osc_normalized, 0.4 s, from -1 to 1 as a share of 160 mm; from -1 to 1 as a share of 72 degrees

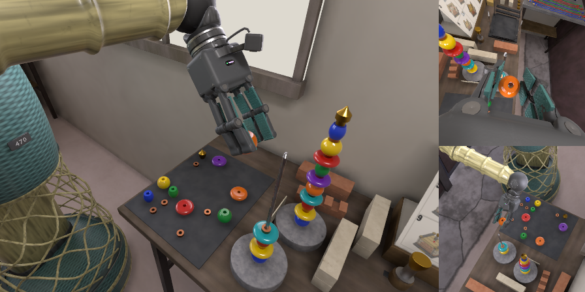R 844 -8 376, 58 -30 -76, -45 -90 1, 40. Camera 895 -329 605, -24 75 -61, 94 33 3

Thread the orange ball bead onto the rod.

[0.363, -0.043, 0.163, 0.000, 0.000, 0.000, 0.39]
